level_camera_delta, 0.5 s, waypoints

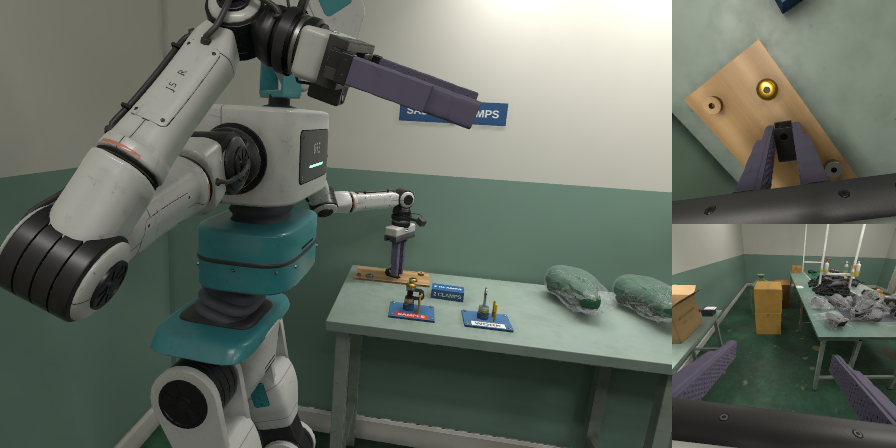R 129 -18 493, 93 29 -21, -25 11 -96, 128. L 240 515 1557, 0 100 0, -61 0 -79, 23. Base. Camera 1285, 1 22 97, 100 -5 0

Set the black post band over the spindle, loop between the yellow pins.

R501500500 L523450465500534500477 B500500500
